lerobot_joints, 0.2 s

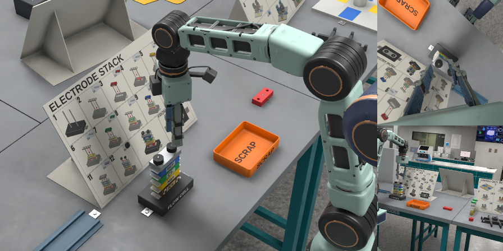R joints -4 10 -1 93 0 77 132, 473 28 205, 0 0 -100, -78 62 0, 44. Torso joints 255. Base. Camera -180 880 1182, 43 -61 -67, -81 -59 1
{"j1.pos": -4.4, "j2.pos": 10.0, "j3.pos": -0.9, "j4.pos": 92.7, "j5.pos": 0.2, "j6.pos": 77.4, "j7.pos": 131.9, "grip.pos": 32, "t1.pos": 255.4, "forward.pos": 0.0, "left.pos": 0.0, "turn_left.pos": 0.0}

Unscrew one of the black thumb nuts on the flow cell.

{"j1.pos": -5.7, "j2.pos": 11.0, "j3.pos": -2.7, "j4.pos": 93.0, "j5.pos": 0.6, "j6.pos": 76.1, "j7.pos": 148.9, "grip.pos": 32, "t1.pos": 255.4, "forward.pos": 0.0, "left.pos": 0.1, "turn_left.pos": 0.0}
